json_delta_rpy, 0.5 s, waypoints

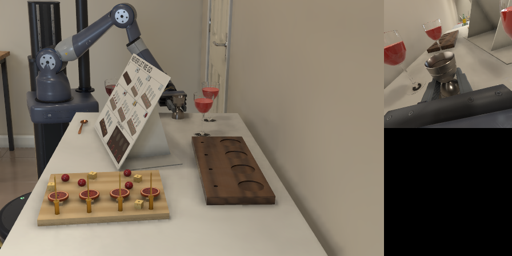R 472 426 860, 98 -6 -17, -6 -100 0, 34. Base. Camera 2107 -201 1348, -88 37 -31, 38 93 3

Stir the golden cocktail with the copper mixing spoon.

{"arm": {"position": {"x": -13.0, "y": -0.4, "z": 8.6}, "rotation": {"roll": 0.1, "pitch": 0.4, "yaw": 0.0}, "grip": 0.59}}
